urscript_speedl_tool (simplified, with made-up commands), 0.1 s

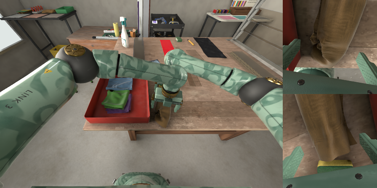R 143 429 379, 1 100 0, -98 1 19, 106. L 117 428 267, 0 100 1, 98 0 -20, 106. Base. Head 0 50. Camera 496, 0 77 64, 100 0 0

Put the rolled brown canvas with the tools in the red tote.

right: speedl(in_tool([-0.005, -0.010, 0.041, 0.00, 0.00, 0.00]), a=5)
right: rq_move(10)
left: speedl(in_tool([-0.007, -0.004, 0.031, 0.00, 0.00, 0.00]), a=5)
left: rq_move(9)
set_base([0.000, 0.000, 0.00])
set_head([0.00, 0.00])
